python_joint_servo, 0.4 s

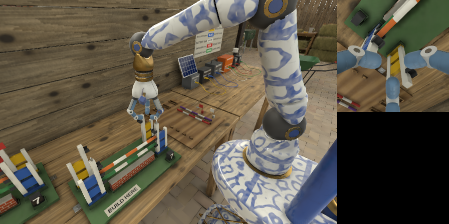R joints -43 18 -15 96 6 65 10, 443 236 1074, 0 2 -100, 96 28 1, 31, tips 0 -24 133, 20 11 133, -20 11 133. Torso joints 554. Base. Camera 37 543 1407, 59 -61 -53, -72 -69 0
arm.servo_j([-0.755, 0.315, -0.264, 1.684, 0.110, 1.143, 0.176])
arm.gripper.move(0.031)
arm.move_thumb(0.000, -0.024, 0.133)
arm.move_index(0.020, 0.011, 0.133)
arm.move_middle(-0.020, 0.011, 0.133)
torso.move(0.554)
base.move(0.000, 0.000, 0.000)

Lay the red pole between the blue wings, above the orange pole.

arm.servo_j([-0.584, 0.177, -0.278, 1.858, 0.067, 1.111, -0.315])
arm.move_thumb(0.000, -0.023, 0.133)
arm.move_middle(-0.021, 0.012, 0.133)
